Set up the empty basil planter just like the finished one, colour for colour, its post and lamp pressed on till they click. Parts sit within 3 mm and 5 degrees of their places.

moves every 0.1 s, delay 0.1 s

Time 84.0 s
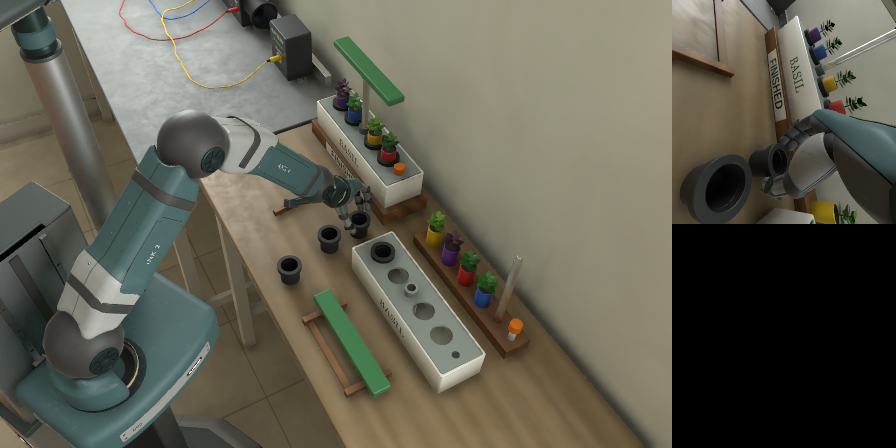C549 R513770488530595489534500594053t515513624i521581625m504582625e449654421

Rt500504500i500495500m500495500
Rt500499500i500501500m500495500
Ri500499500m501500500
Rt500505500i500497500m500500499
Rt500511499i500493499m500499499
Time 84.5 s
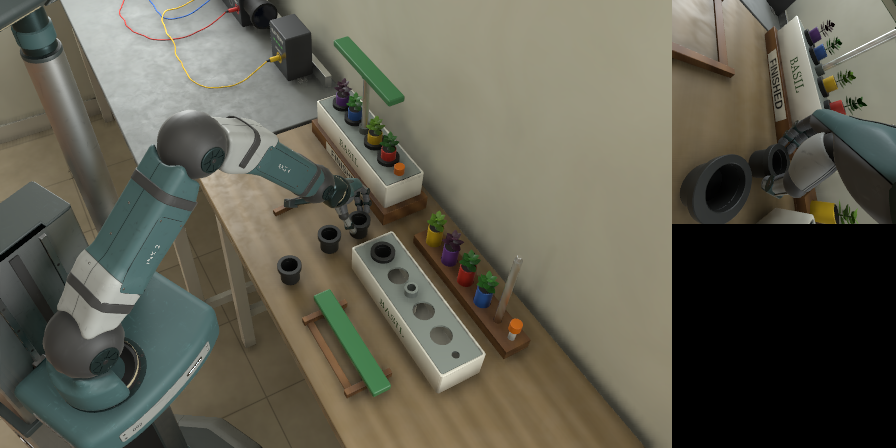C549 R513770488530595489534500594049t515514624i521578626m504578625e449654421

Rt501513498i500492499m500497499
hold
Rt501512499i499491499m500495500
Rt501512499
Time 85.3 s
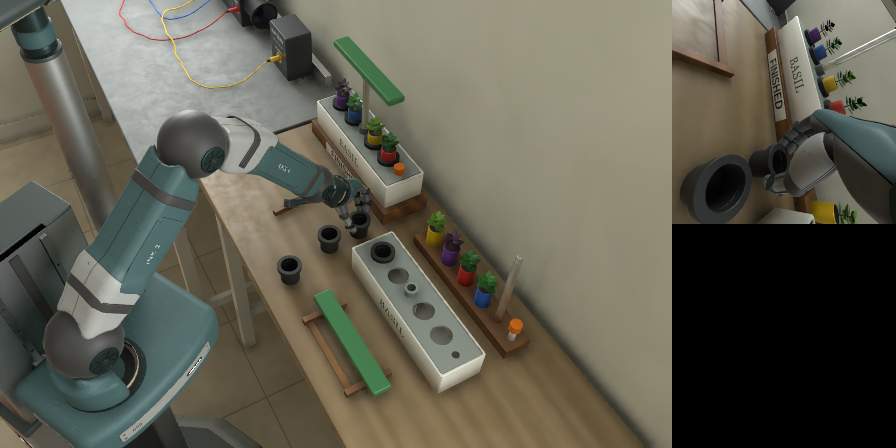C549 R513769488530595489534500594046t515516625i521576626m504577625e448653421

R503467492501501499500
R507460484500503500500
R512459474500505500500
R516464465500507500500
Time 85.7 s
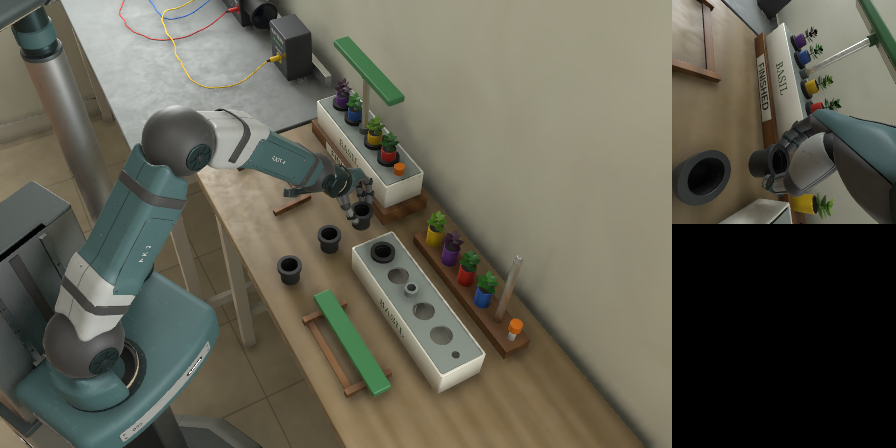C549 R515753481530594488538500592046t515516625i521576626m504577625e444645413

R520471458500509500500
R522477453499510501500
R524483451499510501500
R524489451500510500500
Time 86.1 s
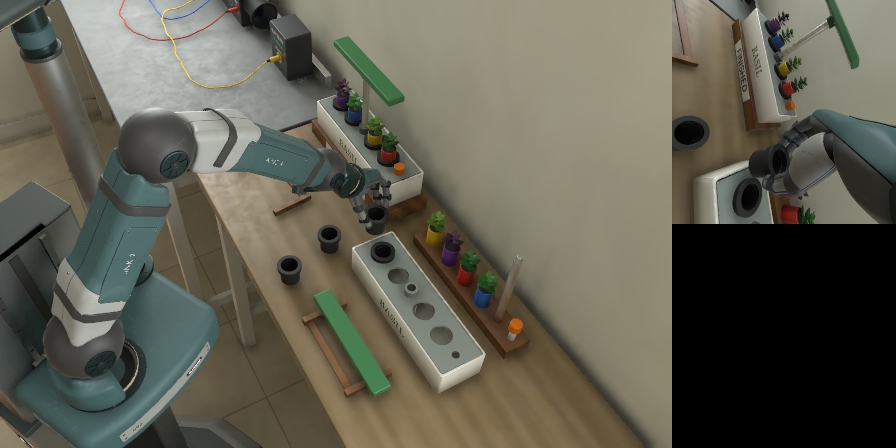C549 R522744465528595485549500587046t515516625i521576626m504577625e441639402

R523500453500510500500
R520509458500509500500
R513516472499505500500
R507518486499502500500
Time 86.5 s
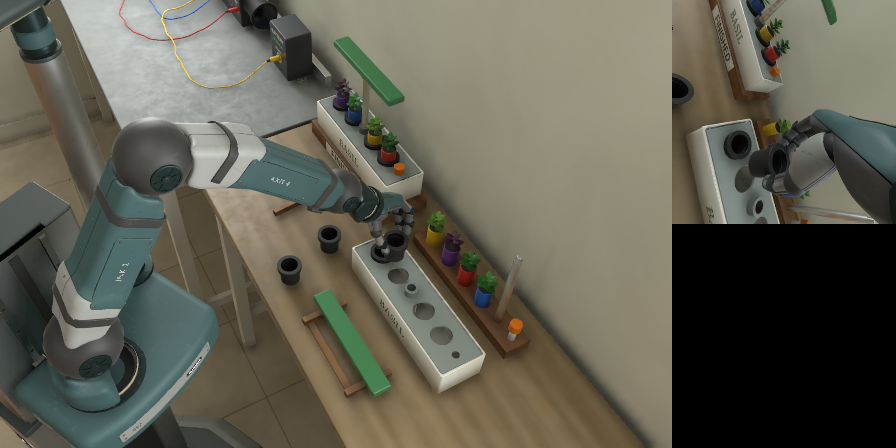C549 R531745447526595481560500580046t515516625i521576626m504577625e444638398

R502513495
R501506498
R500502499
hold
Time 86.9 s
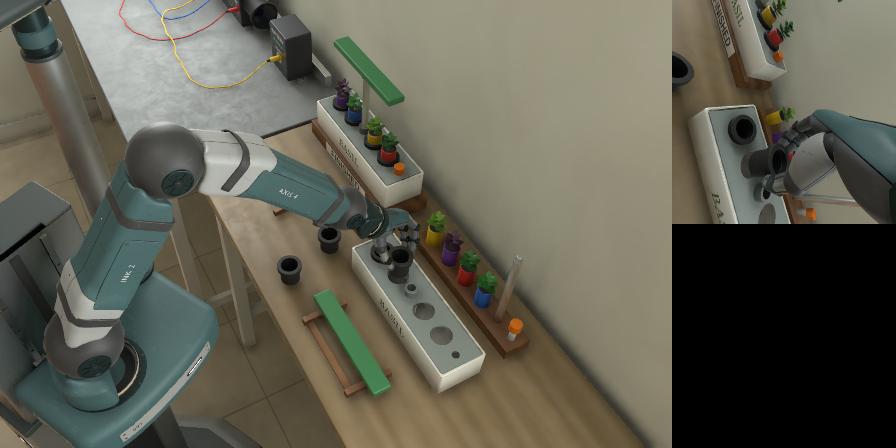C549 R532749446525595480561500580046t515516625i521576626m504577625e446640398

R500500500
hold
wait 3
R500503500
R500507500
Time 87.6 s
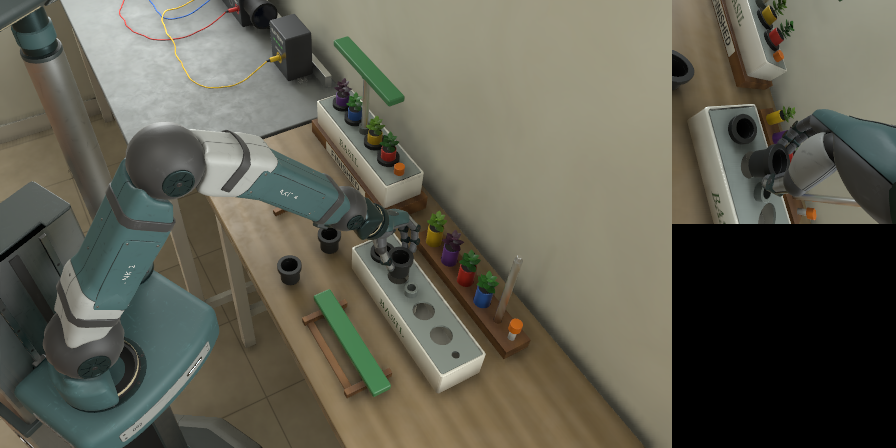C549 R532750446526595480560500580046t515516625i521576626m504577625e446640398

R500510500
R500512500
R499516500
R499519500t502513498
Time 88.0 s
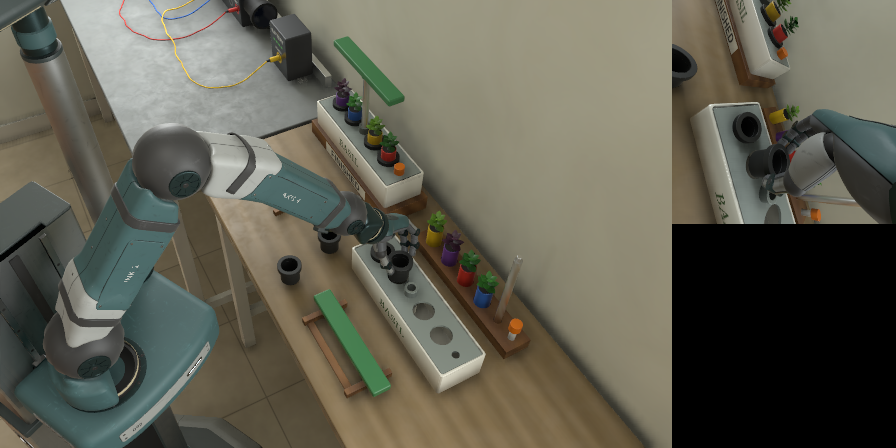C549 R532754446525595480560500580046t515516625i521576626m504577625e449642400

R500518500
R500514500
R500508500
hold
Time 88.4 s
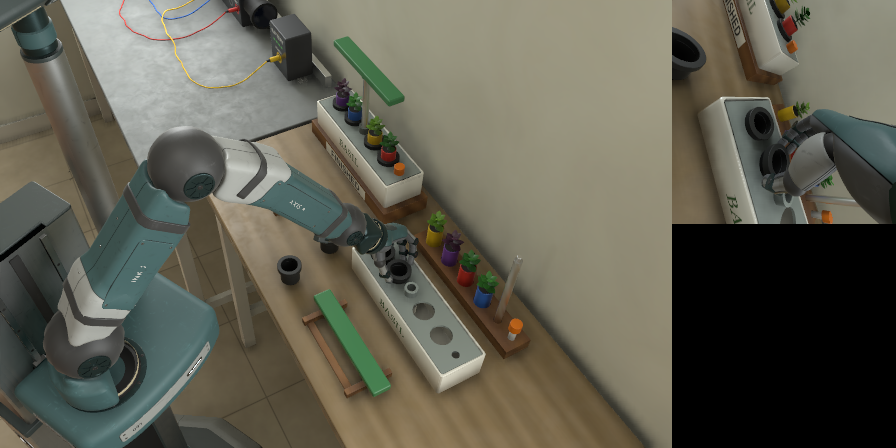C549 R532761446525595480560500580046t516516625i521577626m504577625e452645402

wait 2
Rt500506499i500496499m500498499
Rt499500500i500499500m500499500
Rt500498500i500502500m500502500
Rt500496500i500504500m500505500
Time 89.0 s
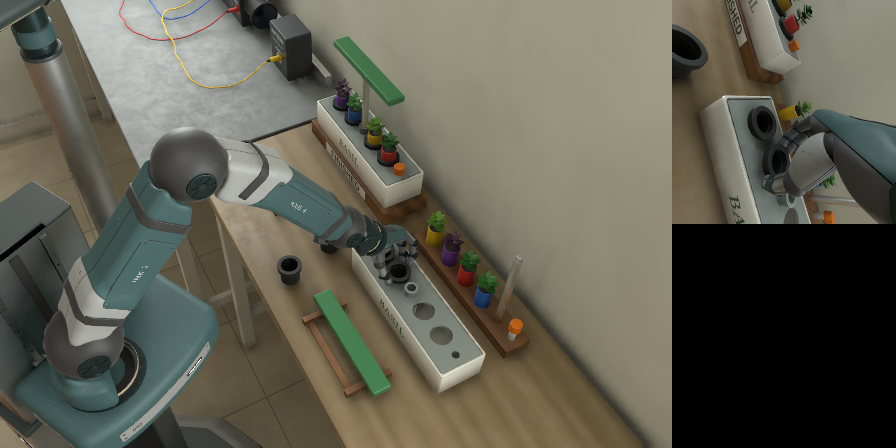C549 R532761446525595480560500580048t516514625i521577626m504578625e452645402

Rt500494500i500507500m500508500
Rm500505500
Rt500497500
Ri500501500
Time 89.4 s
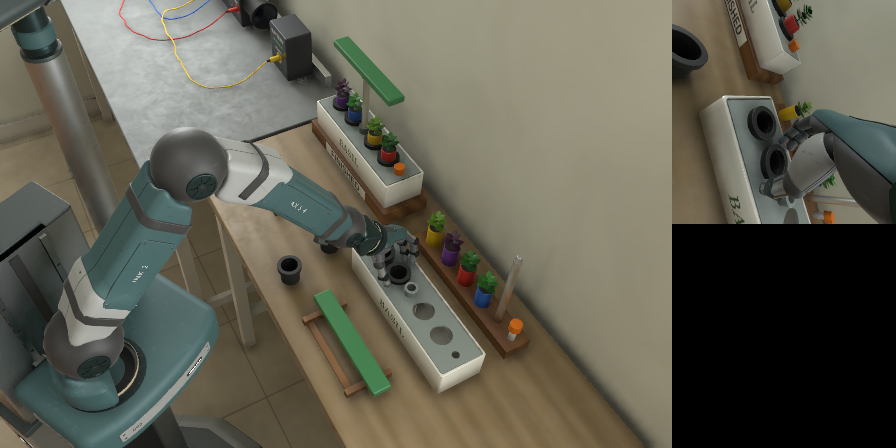C549 R532761446526595480560500580060t516509625i521584626m504584625e452645402

Rt500501500
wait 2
R500492499
R499483500t500499500
R496476503500499500500
R490474508500498500500t500498500i500501500m500502500
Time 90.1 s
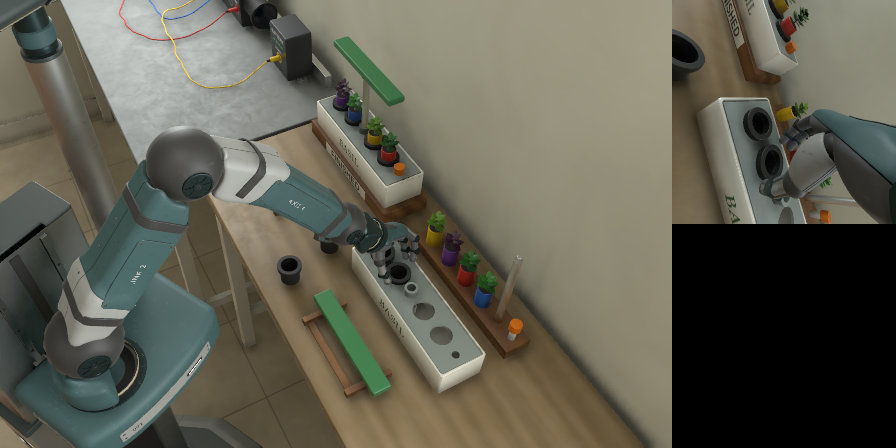C549 R531757446526595480560500580060t516510625i521584626m504584625e449642400

R479480518500495500500
R469489527500492500500t500498500i500502500
R463499532500491500500
R462505533500490500500t500498500i500502500m500502500
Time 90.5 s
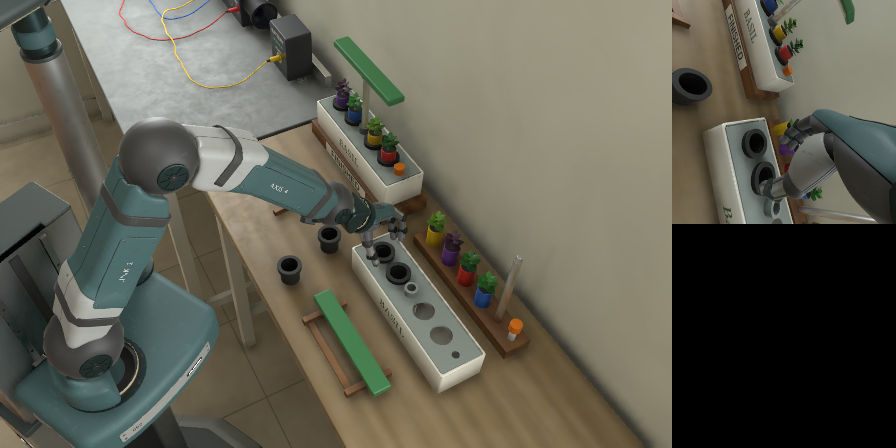C549 R522750454528595483553500585063t515508625i522585626m504586625e441638401

R461509534500490500500
R461512534500490500500i500502500
R463512532500490500500t500499500
R467511529500491500500t500499500m500501500
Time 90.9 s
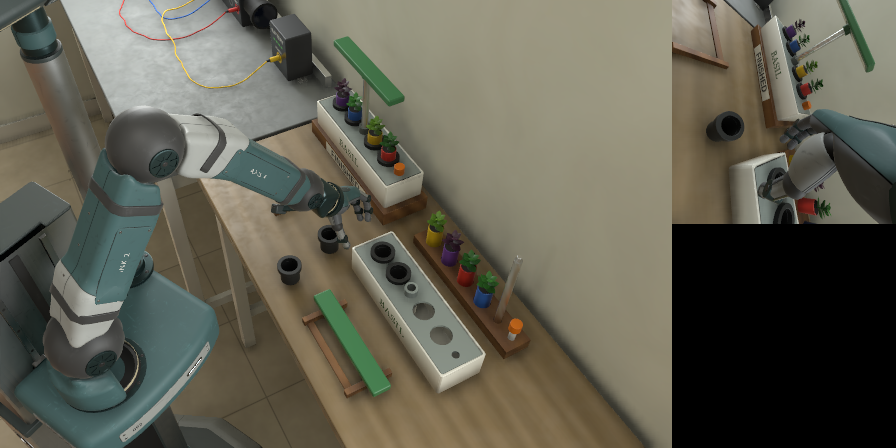C549 R506754468530594487540500592066t515506625i522587626m504587625e438639406

R474509522500493500500
R482506516501496500500
R489503509501498500500
R494501505500499500500
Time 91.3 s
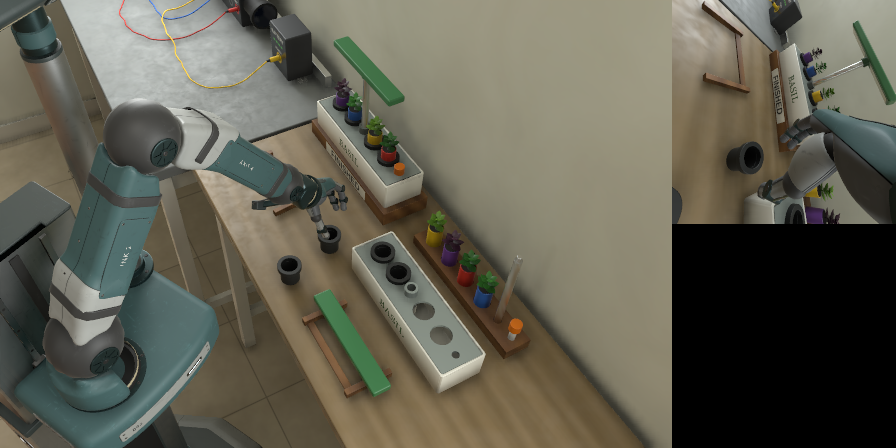C549 R497757476531594490532500595067t515506625i522588626m504588625e436640410

hold
R499500501
R499500501500500500500
hold
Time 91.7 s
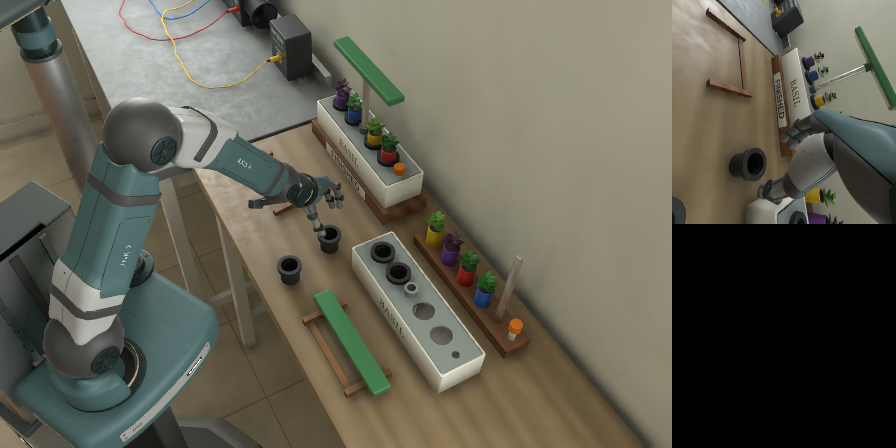C549 R496757477531595490531500595067t515506625i522588626m504588625e436640410

hold
hold
R500508500t500502500i499499500m501499500
R500517500t500506500i499496500m501498500
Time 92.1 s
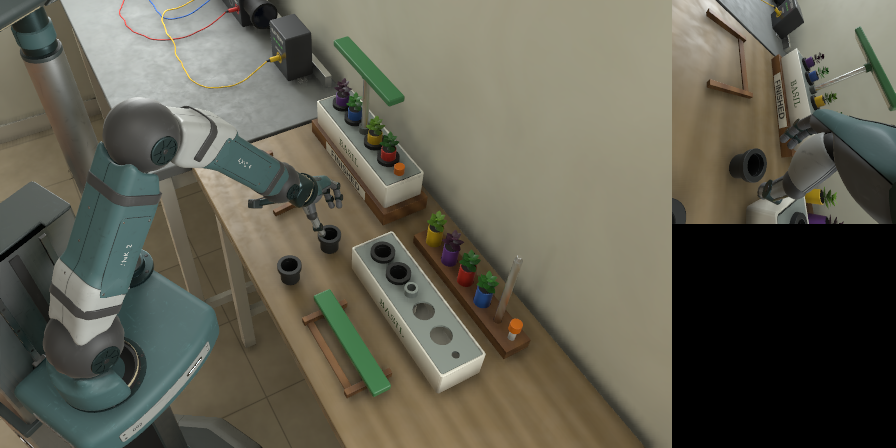C549 R496758477531595490531500595067t515506625i521588626m504588625e437640411

R500523500t500501500i500499500m500499500
R500522500t500504500i500497500m500497500
R499519500t500501500i500499500m500499500
R499515500t500505500i500496500m500498500
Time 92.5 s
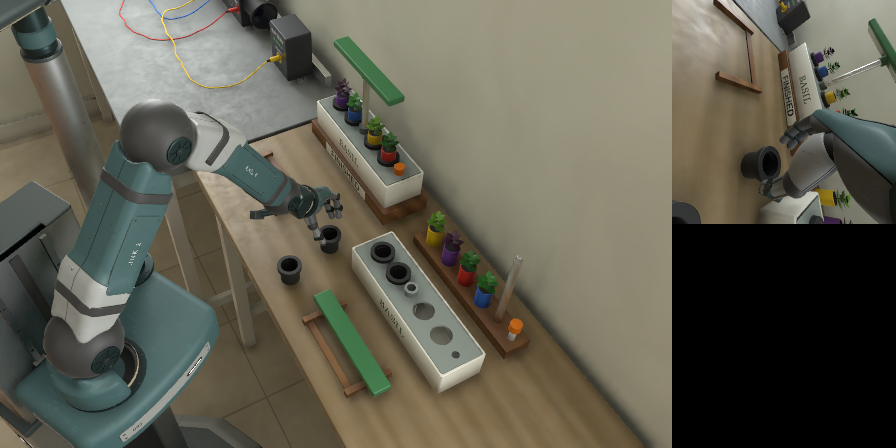C549 R496767477531595490531500595060t516510625i521585626m504586625e441645415

R500509500t500501500i500499500
Rt500506500i500496500m500497500
Rt500498500i500501500m500499500
Rt499503500i500495500m500495500
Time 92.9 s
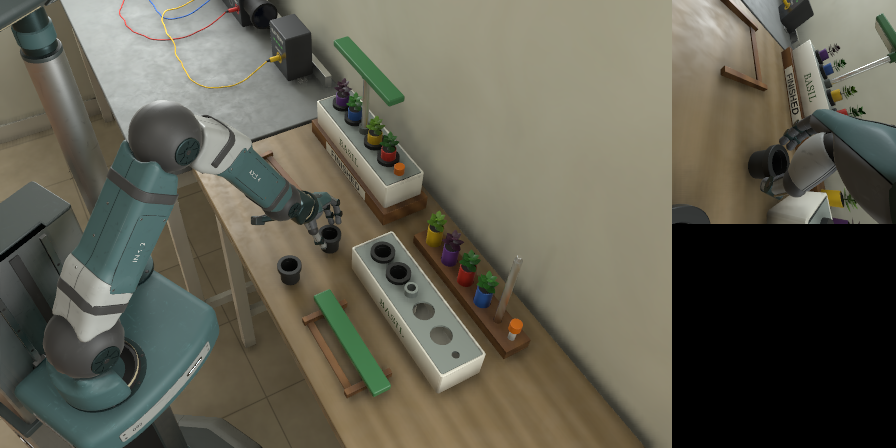C549 R496770477531595490531500595054t516514625i521582626m504584625e442646417

Rt499504500i500495500m500495500
Rt500504500m500495500
Rt500504500i500495500m500495500
Rt500499500i500499500m500495500
Rt500501500i500499500m500499500
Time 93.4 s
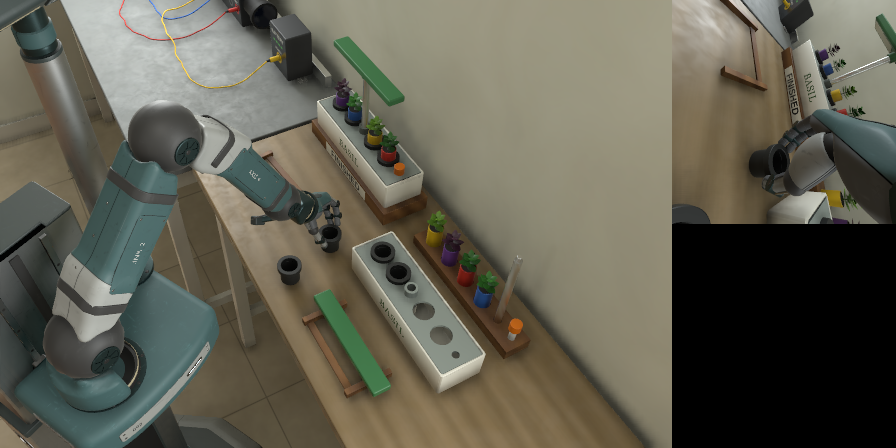C549 R496770477531595490531500595048t515514625i521577626m504577626e442646417

Rt501506499i500497499
Rt501512498i500493499m500499499
Rt501513498i500492499m500497499
Rm500496499
Rt500512498i500491499m500495499
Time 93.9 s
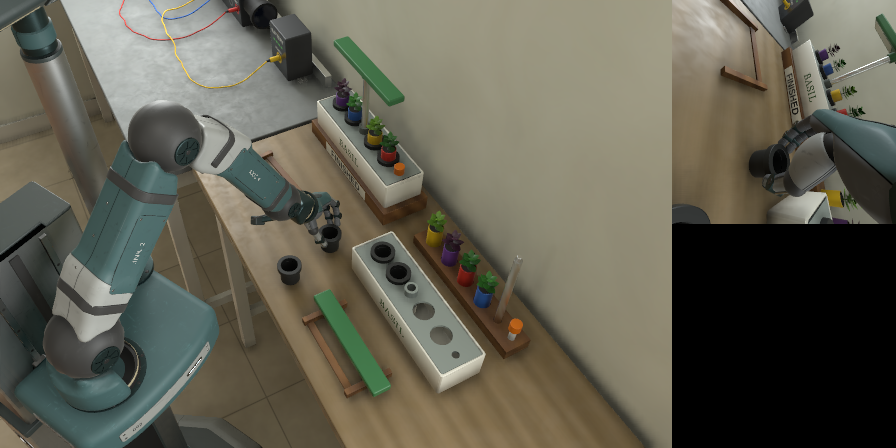C549 R496770477531595490531500595046t515517624i521577625m504578625e442646417

hold
hold
R499491500
R500480499
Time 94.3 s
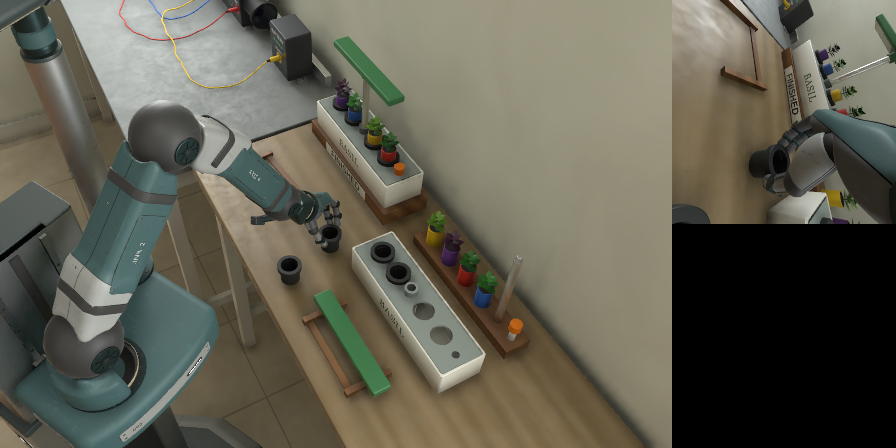C549 R496768477531595490531500595045t515517624i522576626m504578625e441645416

R501468497
R505462494500502500500
R513461486500504500500
R522466476500507500500
